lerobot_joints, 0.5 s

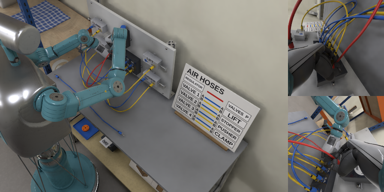R joints 70 7 -42 71 63 -81 -44, 579 4 257, 24 0 -97, 9 100 2, 0, tips 17 36 107, 19 53 109, 7 46 62. L joints 45 13 -30 82 43 -67 -71, 610 92 128, 57 10 -81, -7 99 8, 0, tips 18 -37 106, 20 -53 108, 7 -45 63. Torso joints 360. Base. Camera -200 -973 1337, 46 44 -77, 69 -72 0
{"right_j1.pos": 70.2, "right_j2.pos": 6.6, "right_j3.pos": -41.8, "right_j4.pos": 71.2, "right_j5.pos": 63.2, "right_j6.pos": -81.1, "right_j7.pos": -44.0, "right_grip.pos": 0, "right_thumb_x.pos": 17.5, "right_thumb_y.pos": 36.3, "right_thumb_z.pos": 106.9, "right_index_x.pos": 18.9, "right_index_y.pos": 53.3, "right_index_z.pos": 108.6, "right_middle_x.pos": 6.7, "right_middle_y.pos": 45.6, "right_middle_z.pos": 62.3, "left_j1.pos": 44.7, "left_j2.pos": 12.6, "left_j3.pos": -29.7, "left_j4.pos": 81.9, "left_j5.pos": 43.0, "left_j6.pos": -67.2, "left_j7.pos": -71.2, "left_grip.pos": 0, "left_thumb_x.pos": 18.0, "left_thumb_y.pos": -36.9, "left_thumb_z.pos": 106.2, "left_index_x.pos": 19.8, "left_index_y.pos": -53.3, "left_index_z.pos": 108.2, "left_middle_x.pos": 6.6, "left_middle_y.pos": -44.8, "left_middle_z.pos": 62.8, "t1.pos": 360.4, "forward.pos": 0.0, "left.pos": 0.0, "turn_left.pos": 0.0}

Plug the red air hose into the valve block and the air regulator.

{"right_j1.pos": 70.1, "right_j2.pos": 6.7, "right_j3.pos": -41.8, "right_j4.pos": 71.5, "right_j5.pos": 63.1, "right_j6.pos": -81.2, "right_j7.pos": -43.8, "right_grip.pos": 0, "right_thumb_x.pos": 18.5, "right_thumb_y.pos": 42.4, "right_thumb_z.pos": 103.9, "right_index_x.pos": 20.0, "right_index_y.pos": 47.4, "right_index_z.pos": 105.5, "right_middle_x.pos": 6.7, "right_middle_y.pos": 45.6, "right_middle_z.pos": 62.2, "left_j1.pos": 44.1, "left_j2.pos": 12.9, "left_j3.pos": -29.7, "left_j4.pos": 83.2, "left_j5.pos": 42.8, "left_j6.pos": -67.6, "left_j7.pos": -70.6, "left_grip.pos": 0, "left_thumb_x.pos": 18.8, "left_thumb_y.pos": -47.5, "left_thumb_z.pos": 101.0, "left_index_x.pos": 21.1, "left_index_y.pos": -42.9, "left_index_z.pos": 101.9, "left_middle_x.pos": 6.6, "left_middle_y.pos": -44.9, "left_middle_z.pos": 62.8, "t1.pos": 360.4, "forward.pos": 0.0, "left.pos": 0.0, "turn_left.pos": 0.0}
